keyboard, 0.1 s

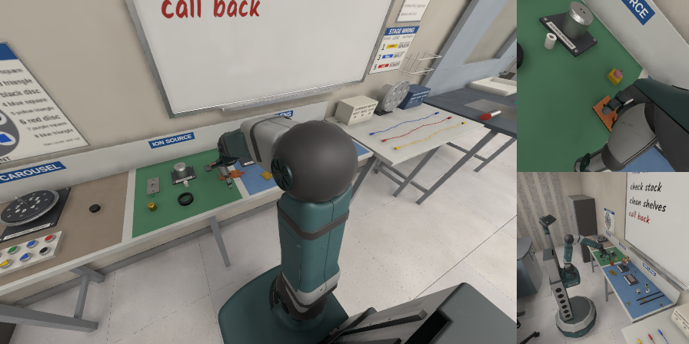R -135 528 503, 7 99 -14, -47 16 87, 49, tips 15 3 125, 15 91 126, 6 43 74. Base. Head -27 44. Camera 566, 0 69 72, 100 0 0

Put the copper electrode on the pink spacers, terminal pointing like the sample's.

> d2 r1 w19 i3 e1 j2
